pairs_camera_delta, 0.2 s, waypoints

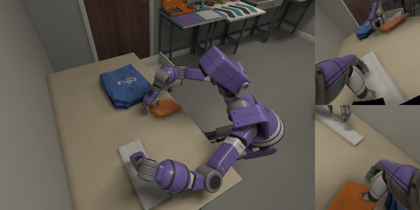R -26 20 1130, 17 60 78, -86 47 -18, 41, tips 15 19 124, 21 75 125, 4 75 125, -13 76 121. L -75 298 870, -2 69 73, 48 64 -59, 60, tips 15 -9 124, 21 -84 126, 4 -85 125, -13 -84 122. Base. Camera 1697, 2 -69 -73

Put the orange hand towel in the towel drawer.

R: position x=-2 y=+15 z=+14 rotation rx=+0.0 ry=-0.3 rz=+0.4 thumb thumb_x=+0 thumb_y=+0 thumb_z=+0 index index_x=+0 index_y=+0 index_z=+0 middle middle_x=+0 middle_y=+1 middle_z=-1 ring ring_x=+0 ring_y=+0 ring_z=+0 | L: position x=+1 y=+11 z=+14 rotation rx=-0.2 ry=+0.0 rz=+0.1 grip=+1 thumb thumb_x=+0 thumb_y=+0 thumb_z=+0 index index_x=+0 index_y=+1 index_z=+0 middle middle_x=+0 middle_y=+0 middle_z=+0 ring ring_x=+0 ring_y=+1 ring_z=+0 | base forward=+0 left=+0 turn_left=+0.0
